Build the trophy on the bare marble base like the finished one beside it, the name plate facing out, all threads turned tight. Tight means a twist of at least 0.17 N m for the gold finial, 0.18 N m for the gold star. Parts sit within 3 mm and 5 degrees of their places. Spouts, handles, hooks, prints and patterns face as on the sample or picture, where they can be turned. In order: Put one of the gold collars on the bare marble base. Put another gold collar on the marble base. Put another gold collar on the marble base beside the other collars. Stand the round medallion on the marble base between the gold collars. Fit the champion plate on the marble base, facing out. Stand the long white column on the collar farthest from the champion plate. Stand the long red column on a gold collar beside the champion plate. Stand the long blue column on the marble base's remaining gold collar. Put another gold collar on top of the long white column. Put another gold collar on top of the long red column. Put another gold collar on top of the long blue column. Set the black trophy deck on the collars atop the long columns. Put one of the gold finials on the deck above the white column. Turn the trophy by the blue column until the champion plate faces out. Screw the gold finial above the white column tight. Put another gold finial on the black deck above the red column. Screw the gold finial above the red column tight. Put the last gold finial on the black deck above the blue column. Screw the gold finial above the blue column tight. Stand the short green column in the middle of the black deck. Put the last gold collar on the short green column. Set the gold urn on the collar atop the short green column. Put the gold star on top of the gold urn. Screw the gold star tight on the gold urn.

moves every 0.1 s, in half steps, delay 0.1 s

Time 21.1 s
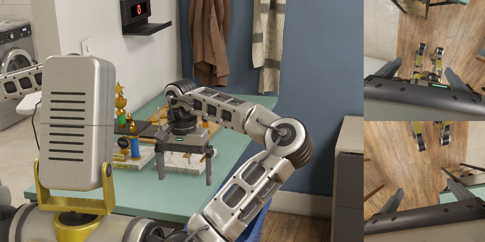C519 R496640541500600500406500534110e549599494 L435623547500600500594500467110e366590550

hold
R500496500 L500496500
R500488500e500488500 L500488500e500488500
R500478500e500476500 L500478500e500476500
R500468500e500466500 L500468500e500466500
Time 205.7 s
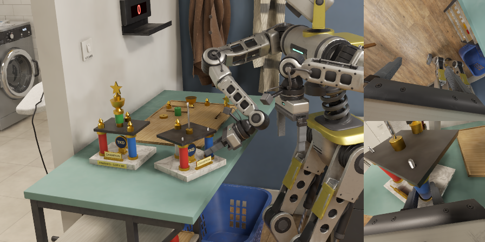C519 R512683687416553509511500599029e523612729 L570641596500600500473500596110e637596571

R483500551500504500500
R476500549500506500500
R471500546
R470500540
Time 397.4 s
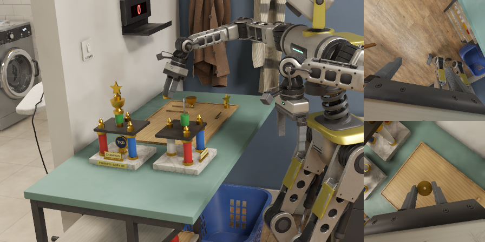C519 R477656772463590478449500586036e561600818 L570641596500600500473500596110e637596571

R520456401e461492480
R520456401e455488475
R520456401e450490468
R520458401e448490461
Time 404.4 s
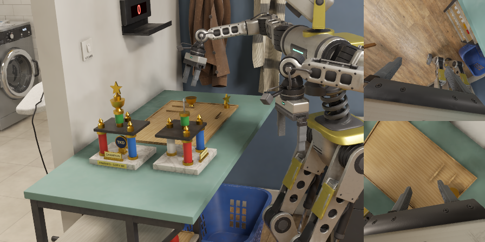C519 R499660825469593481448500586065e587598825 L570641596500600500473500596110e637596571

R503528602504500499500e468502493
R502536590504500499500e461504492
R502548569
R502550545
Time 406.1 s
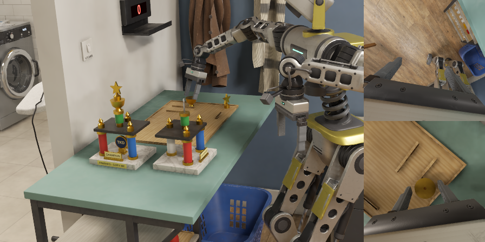C519 R500684849471594482448500586065e570601822 L570641596500600500473500596110e636596571

R500508500
hold
hold
R500500500500500500460
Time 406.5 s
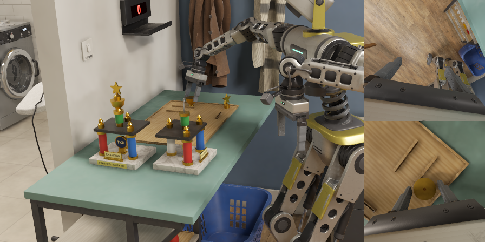C519 R500686849471594482448500586065e569602822 L570641596500600500473500596110e636596571

R500500500500500500460
R500500500500500500460
R500500500500500500490
R500500500500500500490
R500500500500500500490
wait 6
R500472500
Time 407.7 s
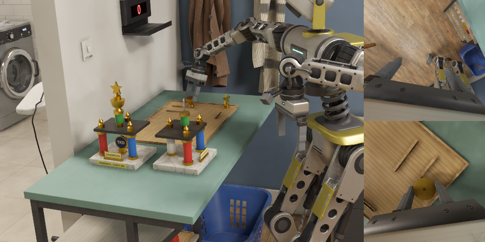C519 R500686849471594482448500586052e569602822 L570641596500600500473500596110e636596571

R501444494
R499422478
R498414457
R497424433e554496510 Le500498500
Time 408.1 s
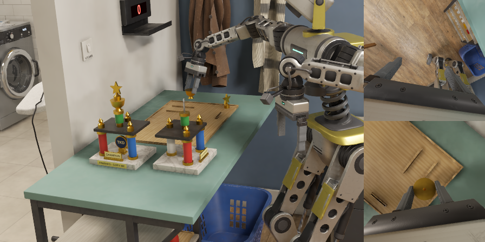C519 R500673846471594483448500586052e575600824 L570641596500600500473500596110e636596571

R497442415
R496456402
R497464398
R497466396
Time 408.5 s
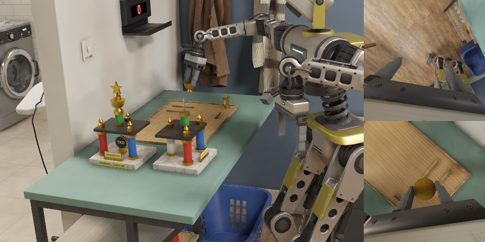C519 R499661827471594483448500586052e585598825 L570641596500600500473500596110e636596571

R497466396
R497466396e496502501
R497466396e486504501
R495464397e477502499
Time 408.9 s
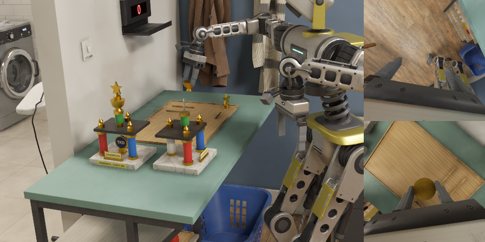C519 R499653805471594483448500586052e586598825 L570641596500600500473500596110e636596571

R497464398e468500495
R497466398
R497464398
R497466396
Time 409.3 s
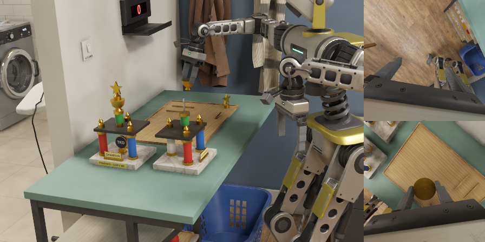C519 R498646782471594483448500586052e580598824 L570641596500600500473500596110e636596571

R495466397
R495466399
R497464398
R497464398
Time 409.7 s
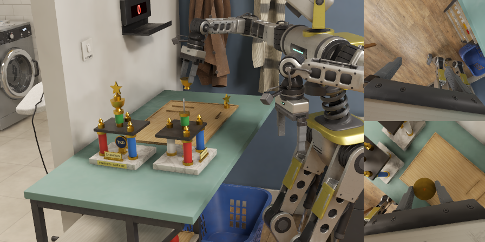C519 R497638760471594483448500586052e566597821 L570641596500600500473500596110e636596571

R497464398e422484454
R497464398e422478448
R497464396e423478440
R497466396e425478431
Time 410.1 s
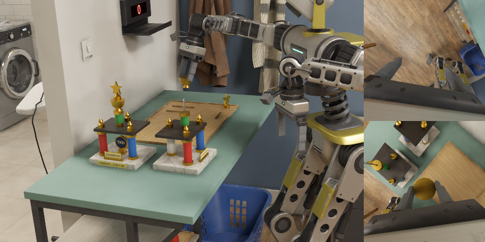C519 R497630738471594483448500586052e549594811 L570641596500600500473500596110e636596571

R495466399e432474425
R495464399
R497464398
R497464398
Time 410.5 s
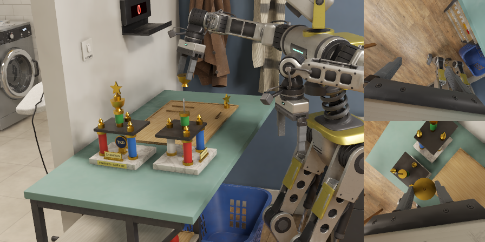C519 R496623715471594483448500586052e533589794 L570641596500600500473500596110e636596571

R498470400
R496486411
R498508427
R499526459
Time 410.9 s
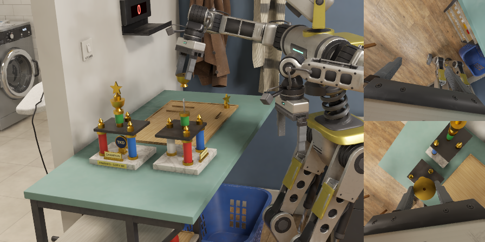C519 R495618695471594483448500586052e524584775 L570641596500600500473500596110e636596571

R499534486
R500530498
R500522500
R500510500
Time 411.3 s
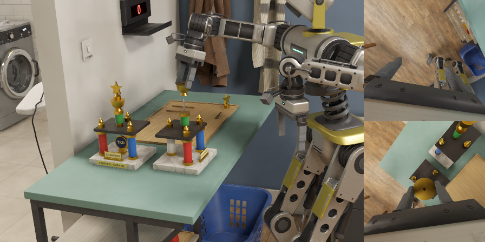C519 R495624691471594482448500586052e522586771 L570641596500600500473500596110e636596571

hold
hold
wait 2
R498506500
R496510501
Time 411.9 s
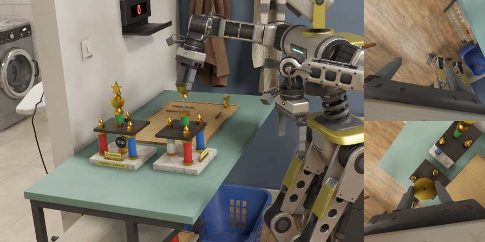C519 R495625691471594482448500586052e522587771 L570641596500600500473500596110e637596571

R496512501
R498514500
R500518500
R500522500
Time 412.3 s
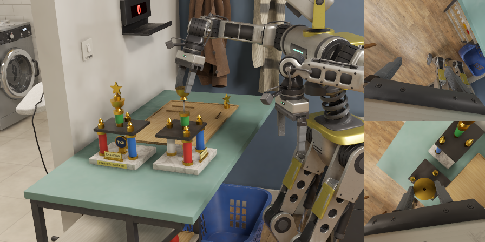C519 R494628691471594482448500586052e522588771 L570641596500600500473500596110e637596571

R500542500e499514504
R500560500e499522506
R500548500e499520506
R500526500e500508502
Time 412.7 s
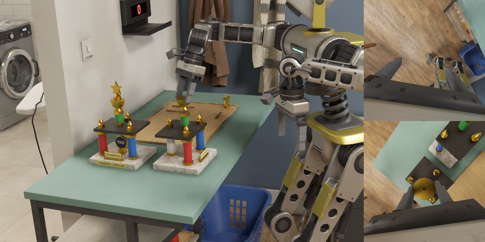C519 R494638691471594482448500586052e522592772 L570641596500600500473500596110e637596571

R500508500
hold
hold
hold
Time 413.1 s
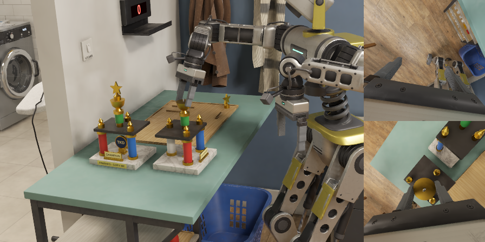C519 R494640691471594482448500586052e522593772 L570641596500600500473500596110e636596571

R500500500500500500514
hold
hold
hold
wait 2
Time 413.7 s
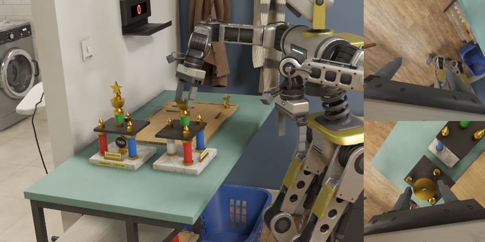C519 R494640691471594482448500586066e522593772 L570641596500600500473500596110e636596571

R500496500
R503472503
R506452515502498500500
R516462550503498497500
R526486584503496495500
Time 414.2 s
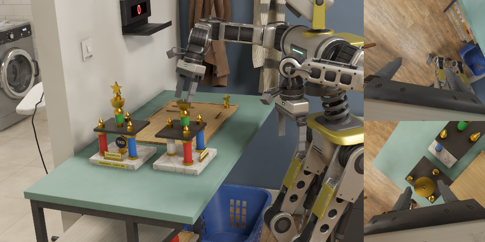C519 R495635693471594483448500585066e522590773 L570641596500600500473500596110e636596571

R532508603503496495500
R534518605503496493500
R534524605505496493500
R534524605505496493500
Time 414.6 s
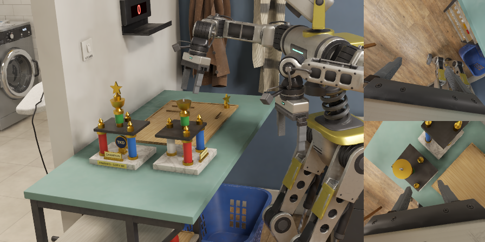C519 R501635713475596484445500584066e531592792 L570641596500600500473500596110e636596571

R534524605505496493500
R532524605505496493500
R532524605505496495500
R534522605507496494500
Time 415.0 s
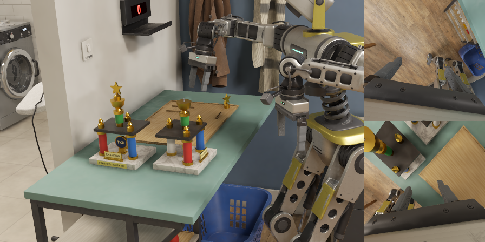C519 R509640736480597486443500582066e547596810 L570641596500600500473500596110e636596571

R534522605506496492500
R532522605505496493500
R532522605505496495500
R534522605505496495474
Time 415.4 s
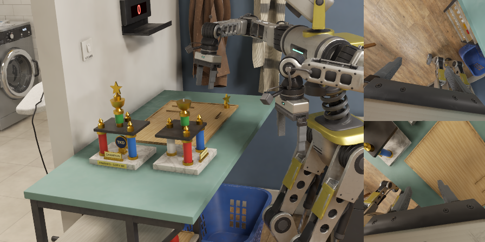C519 R516645759485598489440500580066e569598822 L570641596500600500473500596110e637596571

R534524605505496493500
R532524605505496493500e586506509 Le500498500
R532522605507496494500e579508502
R534522605507496494500e574504499
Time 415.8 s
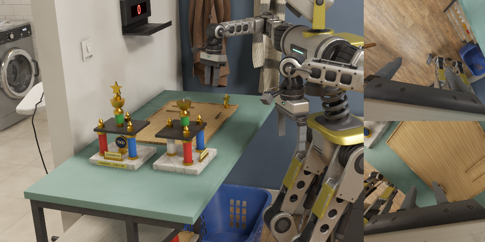C519 R523650782490599491438500578040e590598826 L570641596500600500473500596110e636596571

R534522605505496495500e565498495
R532522605505494495500e555498491
R532522605505494495500e544498494
R532522605507496494500e536496494
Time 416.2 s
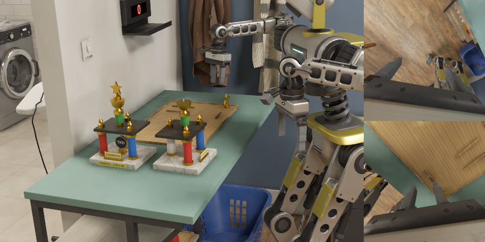C519 R531655805494600495435500576040e604598825 L570641596500600500473500596110e637596571

R534522605507496494500e528498496
R532524602505496495500
R526536586505496495500
R521548565
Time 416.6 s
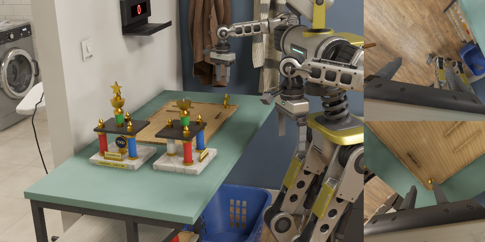C519 R538660828498600498433500574040e611598824 L570641596500600500473500596110e637596571

R512548536
R506540515502500500500
R500530502e495506503
R498522500e496512499
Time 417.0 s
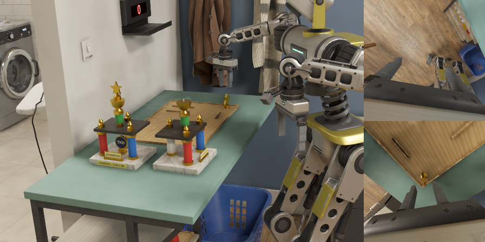C519 R541669837500600500432500573040e610598824 L570641596500600500473500596110e637596571

R498512498e498504500
Re498498500
hold
hold
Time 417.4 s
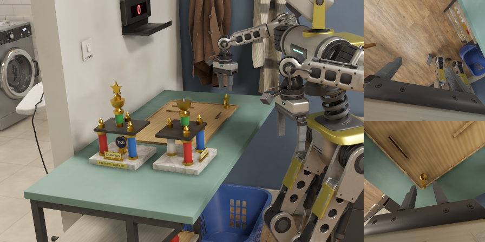C519 R541672837500600500432500573040e609599824 L570640596500600500473500596110e636596571

hold
R504520499500498500500
R506542499
R504556499
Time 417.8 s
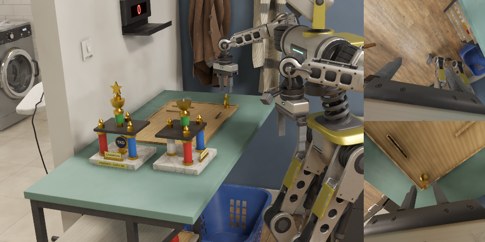C519 R541675837500600500431500573040e609599824 L570641596500600500473500596110e636596571

R502560500e482514502
R500556500
R500550500
R500538500
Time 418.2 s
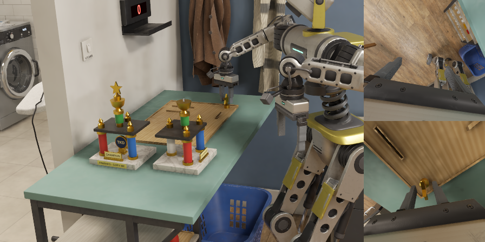C519 R542688837500600500431500573040e606601825 L570641596500600500473500596110e637596571

R500524500
R500512500
hold
hold
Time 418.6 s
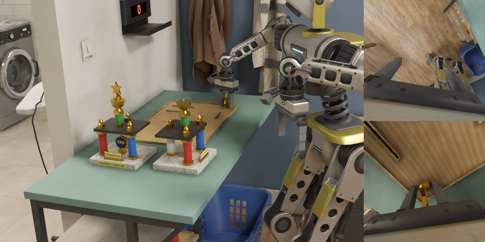C519 R542693837500600500431500573040e603601825 L570641596500600500473500596110e637596571

R500498500500500500460
hold
hold
hold
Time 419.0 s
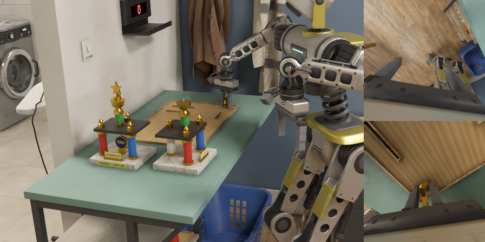C519 R542692837500600500431500573025e603601825 L570641596500600500473500596110e637596571

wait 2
R500472500
R499442494500498500500e524496497
R493420477e526494496
R486412456500496500500e522488497
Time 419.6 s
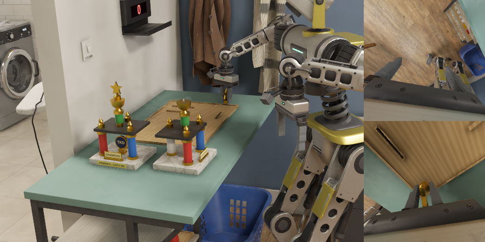C519 R541684836500600500431500572025e606600825 L570641596500600500473500596110e637596571

R480424433500492498500e504488501
R474442414500488498500e488496503
R467456403500488500500e473498506
R467462401500488500500e463500507
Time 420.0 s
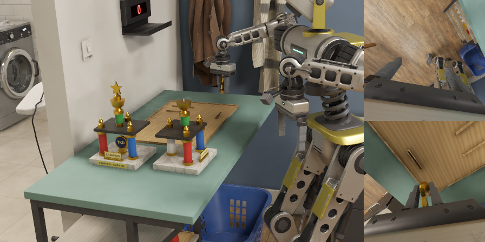C519 R537669820500600501426500568025e608599824 L570641596500600500473500596110e636596571

R468464398498488498500e452504507
R467462399498488500500
R469464400500488500500
R469464400500488500500
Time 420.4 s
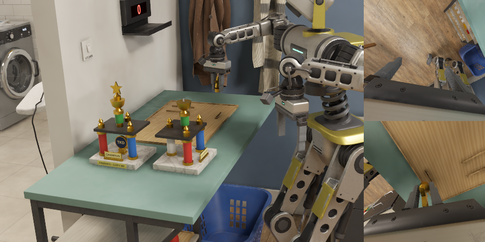C519 R529660798500600501420499561025e598599826 L570641596500600500473500596110e636596571

R468464398498488500500
R467462399498488500500
R468462398500488498500
R469462400500488500500
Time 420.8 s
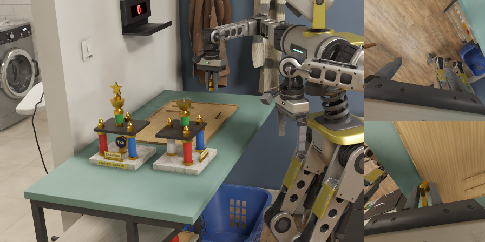C519 R523652776500600500415500553025e579598824 L570641596500600500473500596110e636596571

R467464401498488500500
R467464401498488500500
R469462400500488500500e403482442
R468462398500486500500e408478437
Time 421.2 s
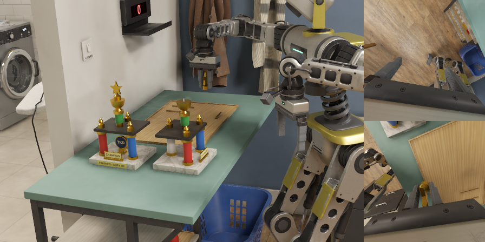C519 R516644754500600500411500545025e557597816 L570641596500600500473500596110e637596571

R467462399500488500500e414476429
R469464400500488500500
R469464400500488500500
R468462398498488500500
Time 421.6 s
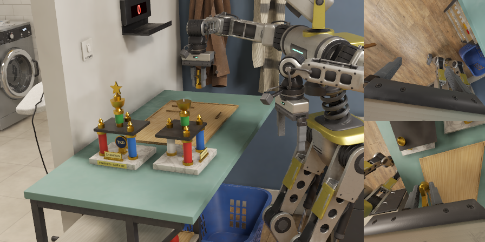C519 R509636733500600501407500537025e538592801 L570641596500600500473500596110e636596571

R469462400498488500500
R469462400498488502500
R467462399498488502500
R467466401500488500500
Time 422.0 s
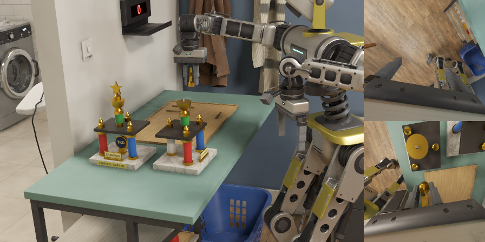C519 R502628711500600500404500528025e525587780 L570641596500600500473500596110e636596571

R472484412500488500500
R477502425498490502500
R486522456498494502500
R494536483
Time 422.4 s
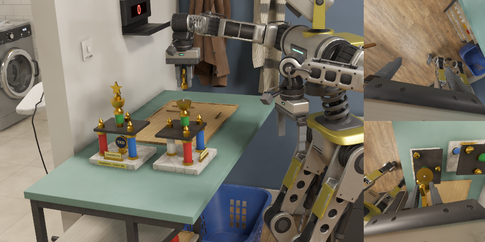C519 R496625693500600500402500520025e520584760 L570641596500600500473500596110e636596571

R498534498e498508500
R500524500
hold
R500504500
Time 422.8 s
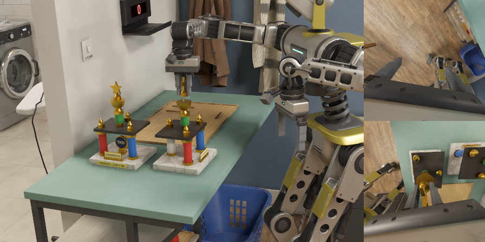C519 R496632692500600500402500520025e520586759 L570641596500600500473500596110e636596571

hold
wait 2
R498506500502502498500
R497512503
R496514501502502500500
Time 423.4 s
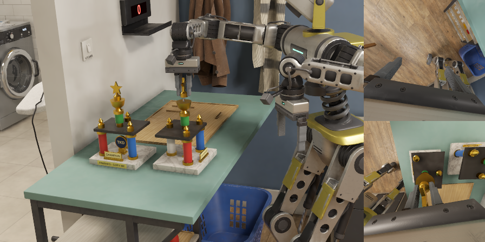C519 R496632692500600500402500521025e520587759 L570641596500600500473500596110e636596571

R498514500
R500512500
R500510500
R500506500
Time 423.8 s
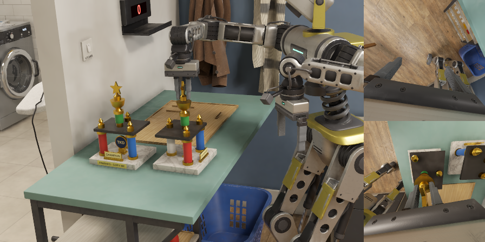C519 R495635692501600501402500522025e520588759 L570641596500600500473500596110e637596571

hold
hold
R498504500500544500500
R498504500500590500500
R498504500500608500500
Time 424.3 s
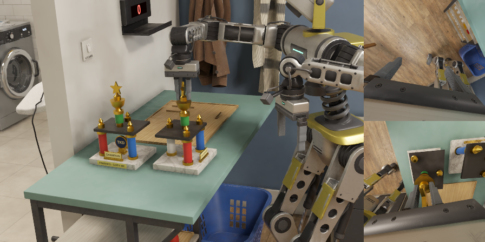C519 R495635692501600501406500533025e520588759 L570641596500600500473500596110e636596571

R498504500500610500500
R498504500502610500500
R498504500502608500500
R498504500500598502500
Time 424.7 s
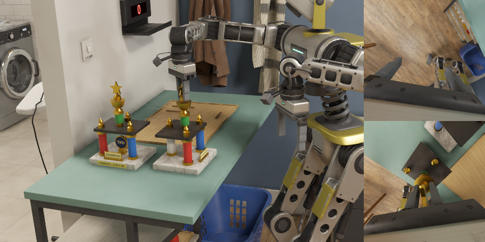C519 R495635692501600500458500591025e520588759 L570641596500600500473500596110e637596571

R498504500500584502500
R498504500502562500500
R498504500502540500537
hold
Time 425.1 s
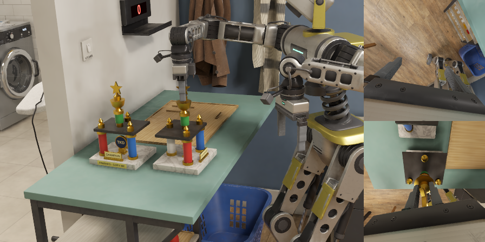C519 R495636692501600500518500598025e520587759 L570641596500600500473500596110e636596571

R500504500500506500500
hold
hold
hold
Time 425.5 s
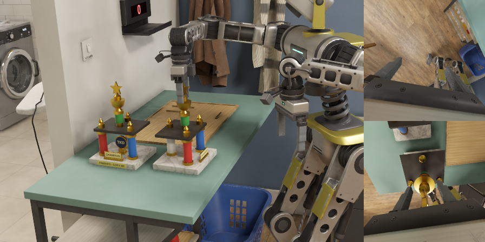C519 R495636692501600500526500596062e520587759 L570641596500600500473500596110e636596571

R500500500500456500500
R500500502500412500500
R500500502500396500500e500498498
R500498500500396500500
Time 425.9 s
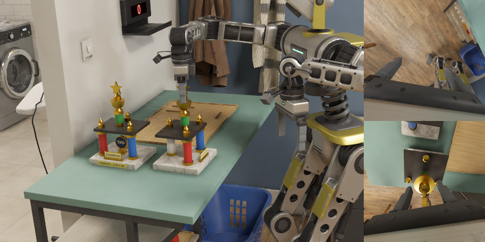C519 R495636692501600500495500600062e520588759 L570641596500600500473500596110e636596571

R500498500500394500500
R500500500500394500500
R498500500500394500500
R500498498498394500500
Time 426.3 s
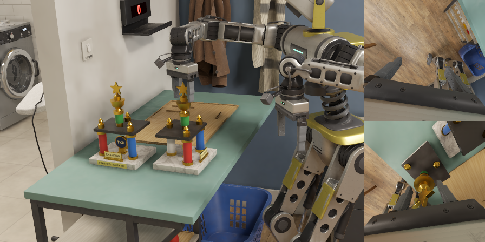C519 R495636692501600501426500567062e520588759 L570641596500600500473500596110e636596571

R500500498498394498500
R500500500500396498500
R500500500500396500500
R500500500498394500500
